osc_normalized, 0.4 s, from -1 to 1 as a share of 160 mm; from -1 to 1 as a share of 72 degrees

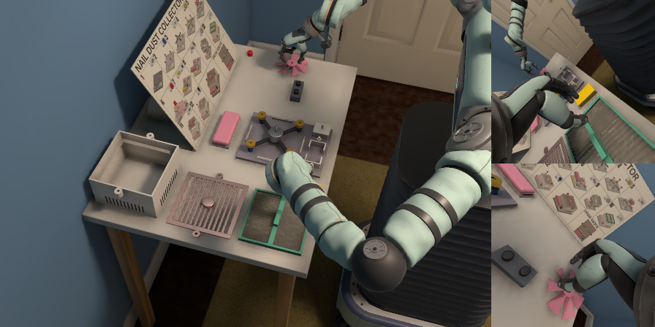R 532 -280 68, 0 0 -100, 100 8 0, 23, tips 13 15 104, 13 63 105, 5 36 62. L 401 206 98, 1 0 -100, 10 99 0, 33, tips 13 -16 104, 20 -62 105, 6 -62 105. Base. Camera 323 983 1166, 16 -60 -78, -96 -27 1

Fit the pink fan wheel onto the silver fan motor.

[0.032, -0.294, -0.077, 0.000, 0.000, 0.000, 0.43, 0.000, 0.000, 0.000, 0.000, 0.000, 0.000, 0.000, 0.000, 0.000, -0.001, -0.002, -0.002, 0.000, 0.000, 0.000, 0.17, 0.000, 0.000, 0.000, 0.000, 0.000, 0.000, 0.000, 0.000, 0.000, 0.000, 0.000, 0.000]
